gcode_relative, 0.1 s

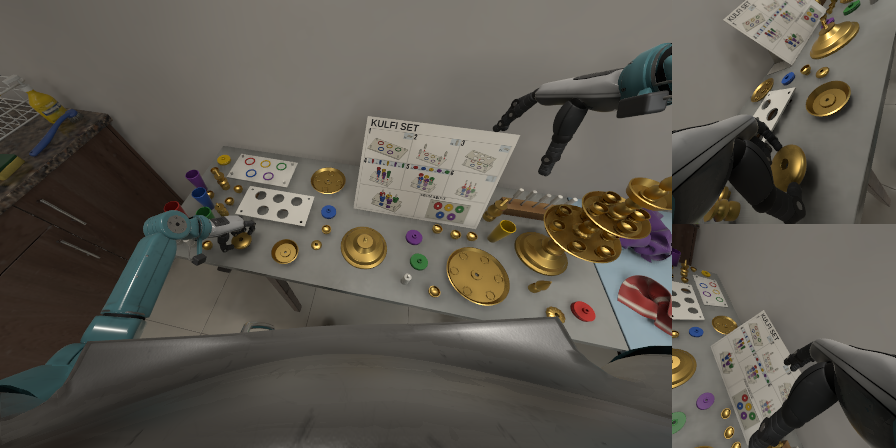R 409 -349 395, 0 0 -100, 98 20 0, 96, tips 15 -12 123, 21 106 124, 4 106 125. L 435 277 34, 0 0 -100, -71 70 1, 34, tips 15 -13 112, 16 -80 112, 6 -45 63. Base. Head -3 59. Camera 99 -3 662, 52 -3 -85, -5 -100 0

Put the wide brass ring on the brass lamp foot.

T2 G91 G1 X-0.3 Y0.0 Z-0.1 A0.0 B0.0 C0.0 S19.0
